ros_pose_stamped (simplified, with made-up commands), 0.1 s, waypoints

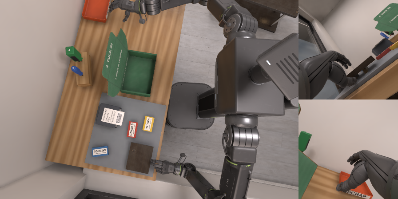R 602 -362 1024, 58 13 -80, 79 -31 52, 68, tips 13 -1 104, 18 80 106, 4 80 106, -11 80 102, -23 78 91. L 362 395 861, 87 -13 -47, -47 7 -88, 34, tips 13 -16 104, 19 -63 106, 5 -63 106, -8 -34 55, -18 -33 50. Base. Camera 420 180 1865, -1 -13 -99, -100 -6 2
right_pose: {position: {x: 0.6022, y: -0.3625, z: 1.0243}, orientation: {x: 0.758, y: 0.571, z: 0.287, w: 0.129}}
right_gripper: {position: 0.0685}
right_thumb: {thumb_x: 0.0126, thumb_y: -0.0013, thumb_z: 0.1044}
right_index: {index_x: 0.0176, index_y: 0.0799, index_z: 0.1058}
right_middle: {middle_x: 0.0038, middle_y: 0.0796, middle_z: 0.1055}
right_ring: {ring_x: -0.0109, ring_y: 0.0804, ring_z: 0.1018}
right_little: {little_x: -0.0226, little_y: 0.0778, little_z: 0.0906}
left_pose: {position: {x: 0.3620, y: 0.3952, z: 0.8611}, orientation: {x: -0.560, y: 0.650, z: -0.389, w: 0.335}}
left_gripper: {position: 0.0342}
left_thumb: {thumb_x: 0.0129, thumb_y: -0.0161, thumb_z: 0.1043}
left_index: {index_x: 0.0195, index_y: -0.0628, index_z: 0.1058}
left_middle: {middle_x: 0.0050, middle_y: -0.0630, middle_z: 0.1056}
left_ring: {ring_x: -0.0083, ring_y: -0.0336, ring_z: 0.0550}
left_little: {little_x: -0.0183, little_y: -0.0327, little_z: 0.0504}
base: {forward: 0.0000, left: 0.0000, turn_left: 0.000}

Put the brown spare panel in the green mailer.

right_pose: {position: {x: 0.6024, y: -0.3625, z: 1.0244}, orientation: {x: 0.758, y: 0.571, z: 0.287, w: 0.129}}
right_gripper: {position: 0.0684}
right_thumb: {thumb_x: 0.0127, thumb_y: -0.0012, thumb_z: 0.1044}
right_middle: {middle_x: 0.0038, middle_y: 0.0795, middle_z: 0.1055}
right_little: {little_x: -0.0238, little_y: 0.0811, little_z: 0.0893}
left_pose: {position: {x: 0.3654, y: 0.3950, z: 0.8598}, orientation: {x: -0.561, y: 0.651, z: -0.386, w: 0.335}}
left_gripper: {position: 0.0345}
left_thumb: {thumb_x: 0.0131, thumb_y: -0.0156, thumb_z: 0.1046}
left_index: {index_x: 0.0194, index_y: -0.0628, index_z: 0.1059}
left_ring: {ring_x: -0.0083, ring_y: -0.0337, ring_z: 0.0549}
left_little: {little_x: -0.0181, little_y: -0.0327, little_z: 0.0505}
base: {forward: -0.0001, left: 0.0000, turn_left: 0.000}
